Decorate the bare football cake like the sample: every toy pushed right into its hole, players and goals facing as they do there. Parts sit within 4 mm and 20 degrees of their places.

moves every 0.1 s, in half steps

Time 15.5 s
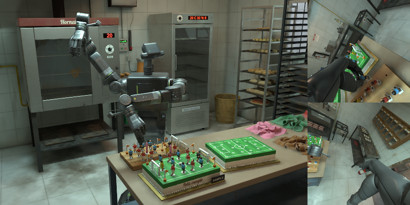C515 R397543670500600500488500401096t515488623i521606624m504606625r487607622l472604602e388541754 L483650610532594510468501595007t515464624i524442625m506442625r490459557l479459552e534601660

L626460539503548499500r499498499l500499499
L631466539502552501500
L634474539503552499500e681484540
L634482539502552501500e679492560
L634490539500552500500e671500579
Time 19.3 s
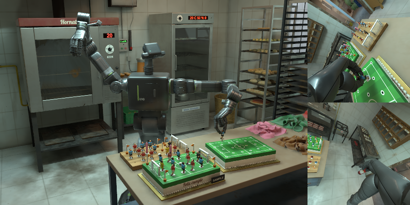C515 R397542670500600500488500401096t515488623i521606624m504606625r487607622l472604602e387541755 L598653641511595469595499531007t515464624i524442625m506442625r490457556l478458551e628608735

L499506502504498501500
L498514503506498502500
L497518501
L497514493
L497510491
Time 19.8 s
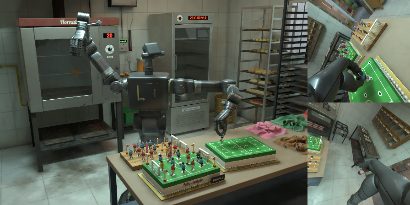C515 R397542670500600500488500401096t515488623i521606624m504606625r487607622l472604602e387541755 L598656641511595472595499532007t515464624i524442625m506442625r490457556l478458551e628608734

L497510491
L496512495
L497514498
L497516501
L497518501
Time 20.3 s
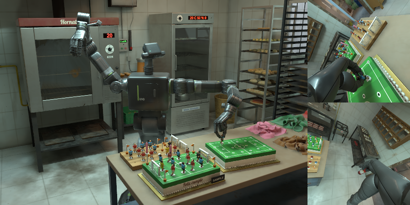C515 R397542670500600500488500401096t515488623i521606624m504606625r487607622l472604602e387541755 L598660640511595472595499532007t515464624i524442625m506442625r490457556l478458551e628608733

L497516501
L497512501
L498506499
hold
hold
Li498509496
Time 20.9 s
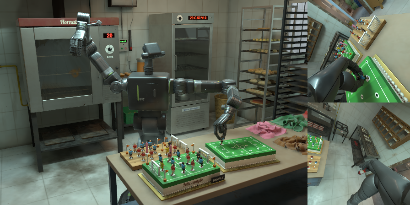C515 R397542670500600500488500401096t515488623i521606624m504606625r487607622l472604602e387541755 L597662640511595472595499532007t515464624i524442625m506442625r490457556l478458551e628608733

hold
Lt501492497i499505498m500504498
L498498499t501500500i500500501m500500501
L498496499t500501500i500499500m500499500
Lt500501500i500498500m500498500
